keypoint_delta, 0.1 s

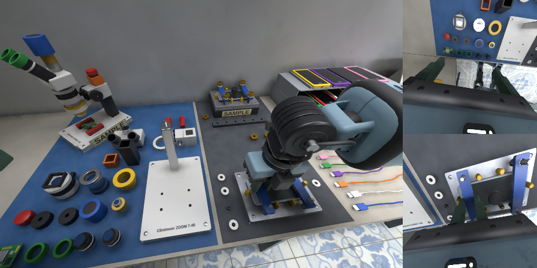R 150 364 176, -1 100 1, 99 1 12, 21. L -305 148 103, -1 100 1, 100 1 3, 110. Base. Camera 412, 0 71 71, 100 0 0

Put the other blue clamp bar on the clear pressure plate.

R500503501509500499491500497 L500500500 B500500500
